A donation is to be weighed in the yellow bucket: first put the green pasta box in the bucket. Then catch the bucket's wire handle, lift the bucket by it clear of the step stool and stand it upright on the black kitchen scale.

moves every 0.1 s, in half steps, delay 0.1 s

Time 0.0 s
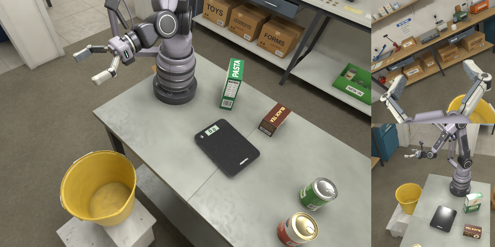C553 R451577346423519439440512579092

hold
R504506502499502496500
R511516507497506487500
R519528511497512480500
R525538516495516474500
R530544519492518471500
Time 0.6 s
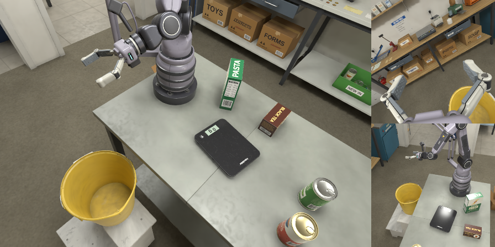C553 R454581347422526443447520582092

R534546521494520469500
R537546522495522468500
R538546523495522468500
R542546528495522468500
R543544530497524470500
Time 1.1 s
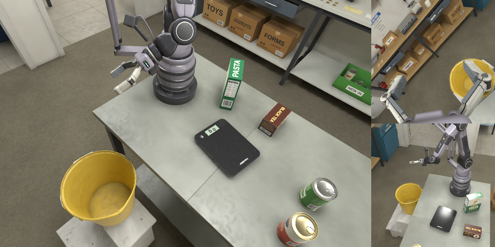C553 R463593353423545456471537588092

R546544530496524472500
R547542532496524472500
R550542535498526471500
R553542535498526471500
R555540538499528473500
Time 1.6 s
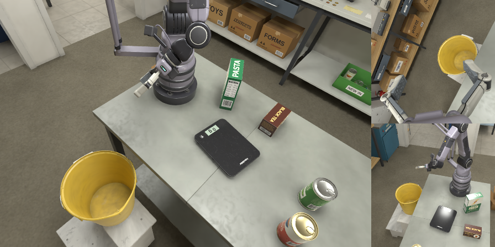C553 R476605362429564471502543590092

R556538540500528474500
R558536541500528474500
R560536542500530474500
R562534543502532476500
R561532546501532479500
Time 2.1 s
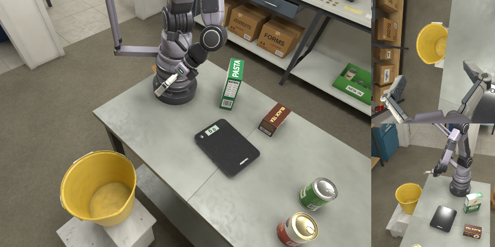C553 R492615373440579488535539585092

R562530548501532479500
R562526548504532479500
R564524549505532481500
R566522550505534481500
R566520550505534481500
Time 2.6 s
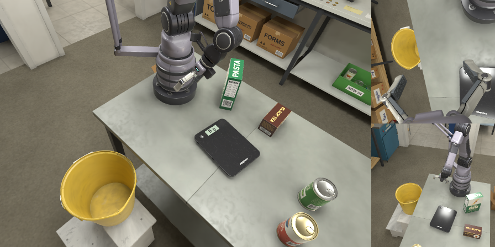C553 R509622385454589506565528571092

R565518551505534484500
R565518551506534485500
R565516551507536487500
R565512551507536487500
R565510551509536488500
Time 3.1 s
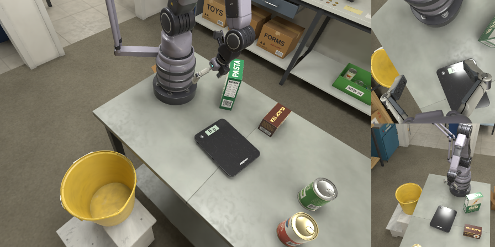C553 R526626399472593522587515547092

R564508549510536490500
R564506549510536490500
R562504551510536490500
R561504549511536491500
R560504547511536494500
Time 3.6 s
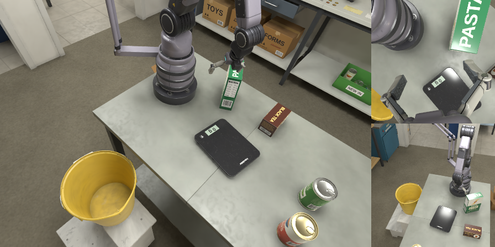C553 R543628412490593536598504518092

R560504547512536496500
R554514550512532496500
R545530551509528495500
R532538544506520498500
R517538532
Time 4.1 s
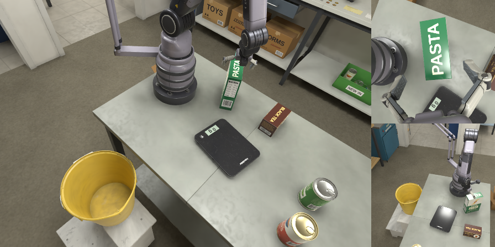C553 R557633426505589546599500489092

R506526518502502499500
R501512507
hold
R500500500500500500500
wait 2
R502510503
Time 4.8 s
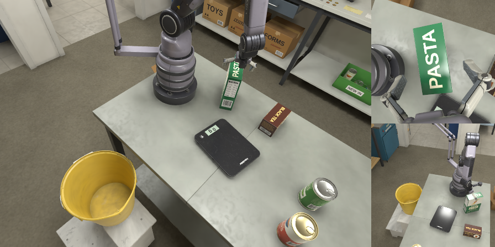C553 R558637429506588546599500486092

R505526509
R505540514
R505546519500500500482
R505540519
R502530516
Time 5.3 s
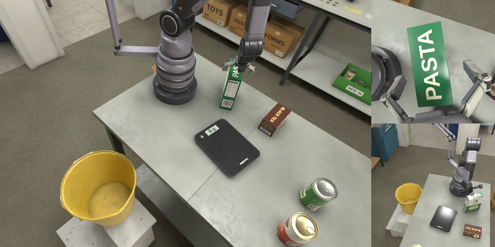C553 R559645431506588547599500487092

R502518509
hold
hold
R500500500500500500460
R500500500500500500460
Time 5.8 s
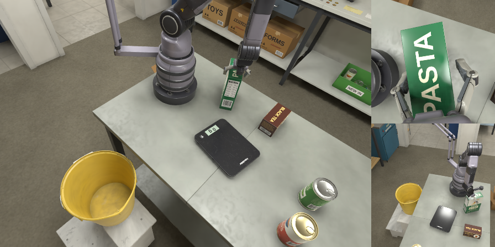C553 R560649434506588546599500487074

R500500500500500500460
R500500500500500500460
R500500500500500500460
R500502500500500500490
R500502500500500500490
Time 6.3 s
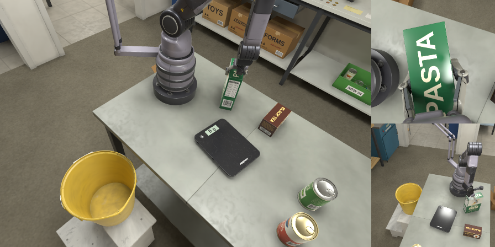C553 R559649434506588546599500487056

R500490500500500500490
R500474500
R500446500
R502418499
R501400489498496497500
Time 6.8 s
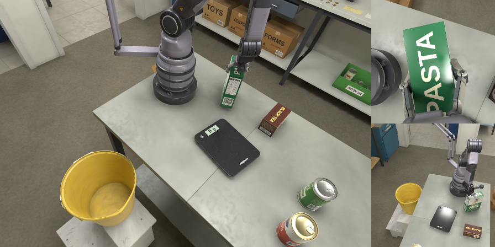C553 R559643434506588547599500486055

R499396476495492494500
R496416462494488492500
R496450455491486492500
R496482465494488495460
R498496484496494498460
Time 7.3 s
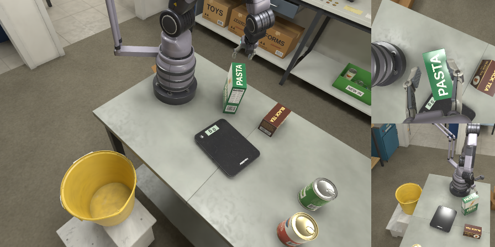C553 R559622427507590543600495494046

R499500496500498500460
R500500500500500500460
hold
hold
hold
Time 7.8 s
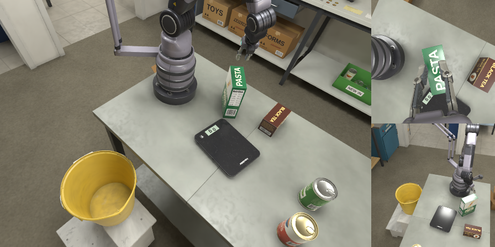C553 R558621425507591541600494497020

hold
R503518488501500502540
R505538474504500505540
R506556465506502505540
R505564464508502507540
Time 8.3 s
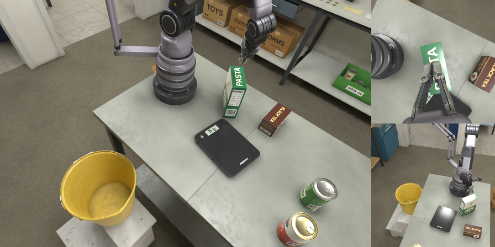C553 R559623423506591542600495497001

R499556470506502505540
R498542478504502505540
R499522488501502502540
R499508496500500500540
R500500500500500500540
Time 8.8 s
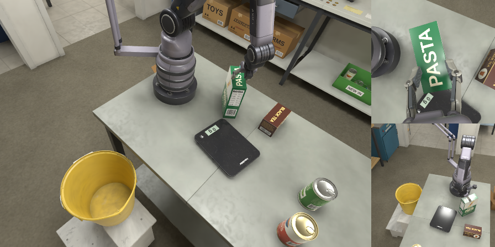C553 R559637415502588547600500495043

R500500500500500500536
hold
hold
hold
R501508504
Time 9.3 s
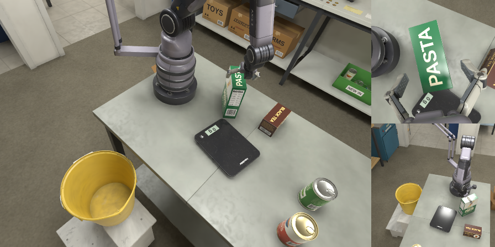C553 R559637415502588547600500495091

R501524514
R502538522
R501544524
R502540522500500500478
R501532517
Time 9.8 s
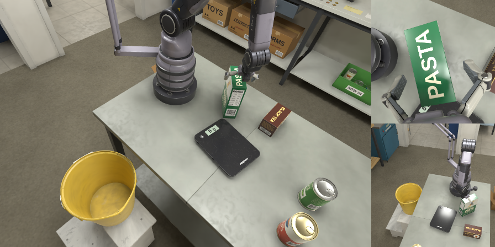C553 R559643418502588547600500495092

R500520513
R499508506
hold
hold
R500500500500500500460
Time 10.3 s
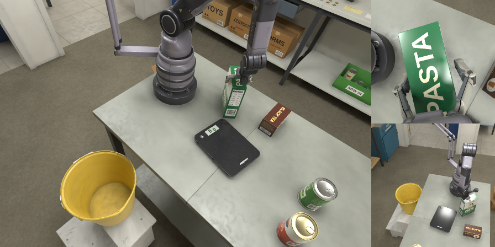C553 R560649422502588547600500495070

R500500500500500500460
R500500500500500500460
R500500500500500500460
R502500499500500500460
R502500499500500500490
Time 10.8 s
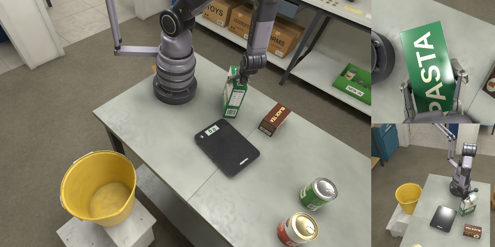C553 R559649422502588547600500495055

R502500499500500500490
R500500500500500500490
R500492500
R500474500
R502448499
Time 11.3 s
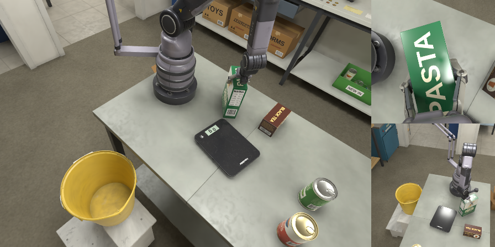C553 R560648422502588547600500495054

R502420499
R500402490498496497500
R494398476495492494500
R490416465492488493500
R487446457492486493500
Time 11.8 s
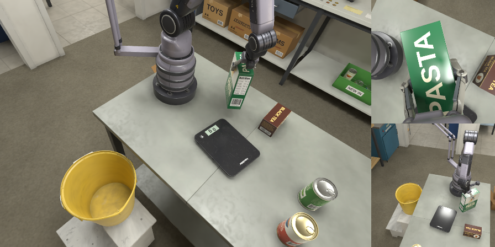C553 R559628419502589546600498498054

R489474463494488495500
R494490479
hold
hold
hold
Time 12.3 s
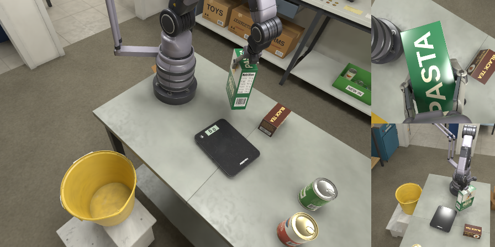C553 R557621412502591542600495506054

R490494475495492496500
R478492446488482494500
R464498421482474493500
R453510407481470495500
R445518403481466495500
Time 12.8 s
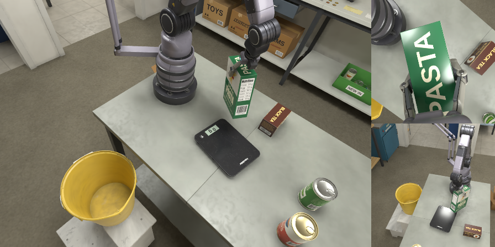C553 R552621400500594533598493520054

R439518405482464496500
R434518405483464498500
R430516410484464499500
R425516414484464502500
R421514417485462504500
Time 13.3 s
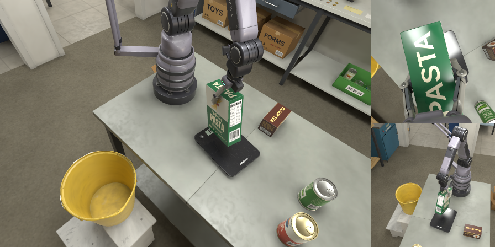C553 R537626378495598519588495548054

R416512421488462504500
R412512426489462506500
R409512432491462507500
R407510436492462509500
R402510439493462511500
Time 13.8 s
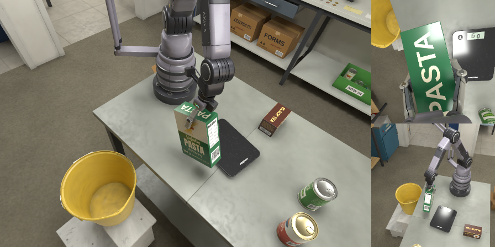C553 R512630356484599505564506576054

R400508443495462509500
R396508451496462511500
R396508457497462512500
R395508463500462513500
R396506467501462512500
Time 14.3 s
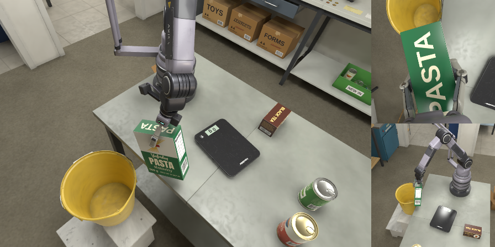C553 R485633343474596495534514593054

R394506474503462513500
R393506479504462515500
R395506485504464515500
R393506489507464515500
R394512497508464514500
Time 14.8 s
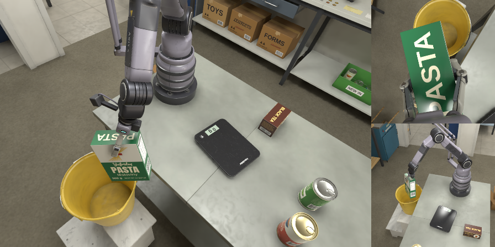C553 R460635338465593489503513599054

R396520500508464514500
R404542504508468514500
R419564507510472513500
R439588509509480508500
R461600508506486505500
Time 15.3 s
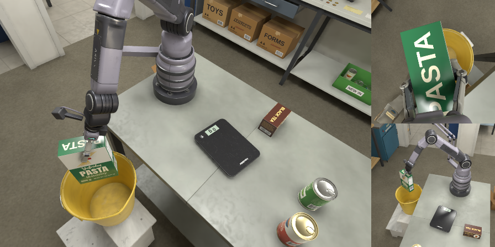C553 R432647338457589485471502596054

R481610505502492503500
R492614503500496500500
R500612503
R502612503502498499500
R504612502
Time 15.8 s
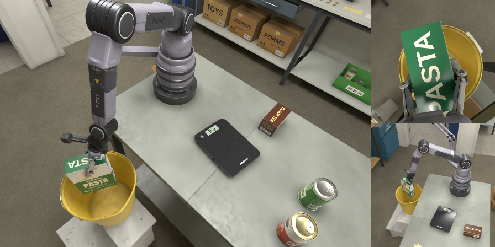C553 R428676339456588484466500594054

R504614502
R503612500
R503612500
R503614500
R503610500
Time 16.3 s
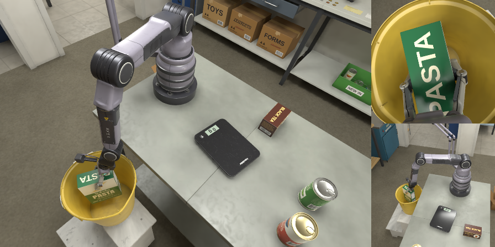C553 R428707339456588484466500594054

R501604502
R502594503
R504570502
R503546500
R502522499
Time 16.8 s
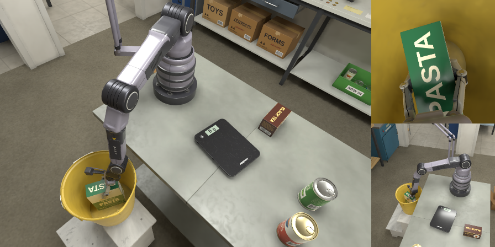C553 R428731339456588484466500594054

hold
hold
hold
R500500500
R500504500
R500508500
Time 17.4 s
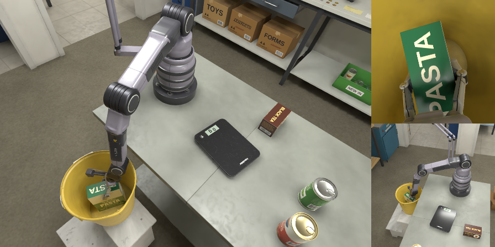C553 R428733339456589484465500594054

R502510499
R502510499
R500498500
hold
hold
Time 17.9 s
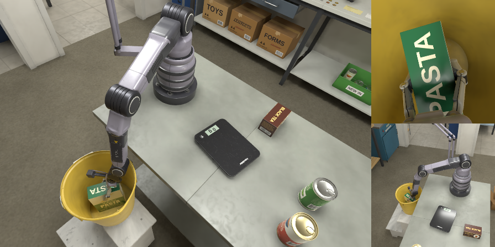C553 R428735339456588484466500594054

hold
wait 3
R502500499
R502502499
hold
hold
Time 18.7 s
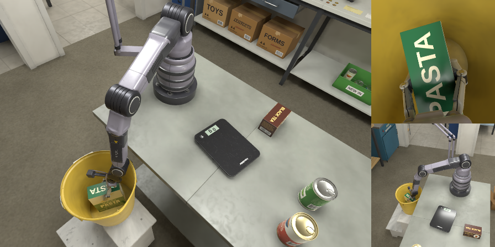C553 R428735339456588484466499594054

R500498500500500500500
hold
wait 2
R500500500500500500514
hold
hold
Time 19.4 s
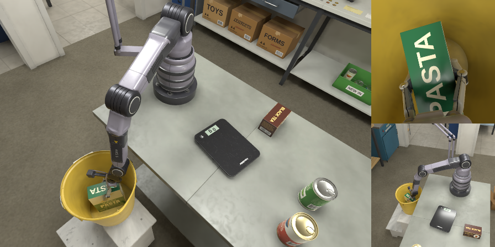C553 R428735339456588484466500594057

hold
hold
hold
R500492500500500500505
R500474500
R499452498
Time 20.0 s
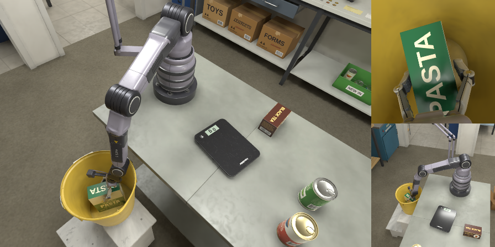C553 R428734339456588484466499594068

R500428500
R500410500
R500398500
R496398505502500496500
R488402517504498492500
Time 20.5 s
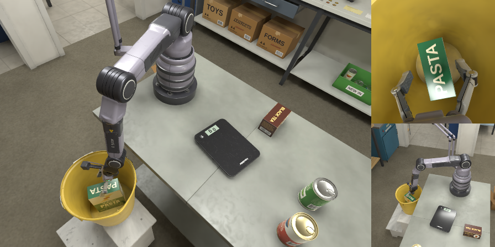C553 R428715339456588484466500594073

R477420533506494485500
R467456549509488475500
R461488561507484469494
R461502563501482469500
R467502559498484471500
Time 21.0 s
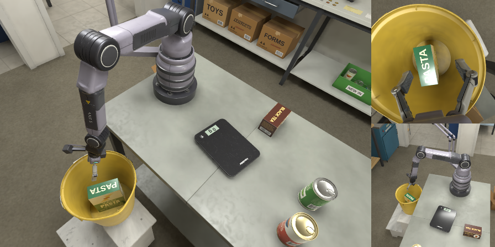C553 R421699348472595486458501591073

R474500545496488478500
R482498532493490485500
R484498525490490487500
R484496525489490489495
R476492534483488488500
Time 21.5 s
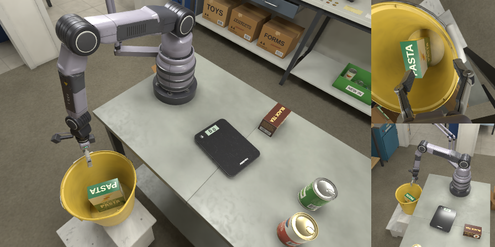C553 R415698360493598480449514585067

R470490543478484484500
R469502542475484487500
R473518531475486491500
R483532513484492495500
R493534501
